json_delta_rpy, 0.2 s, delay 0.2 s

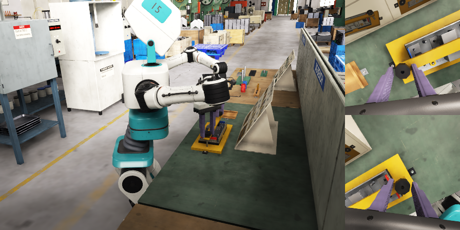R 318 -131 89, 0 0 -100, -89 -46 0, 46. L 434 125 88, 0 0 -100, -65 -76 0, 46. Base. Camera 82 -1355 668, 5 93 -36, 100 -7 -3

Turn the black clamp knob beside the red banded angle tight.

{"right": {"position": {"x": 0.2, "y": -0.8, "z": 0.0}, "rotation": {"roll": 0.0, "pitch": 0.0, "yaw": 24.3}}, "left": {"position": {"x": -0.2, "y": 0.1, "z": 0.0}, "rotation": {"roll": 0.0, "pitch": -0.1, "yaw": 24.2}}}
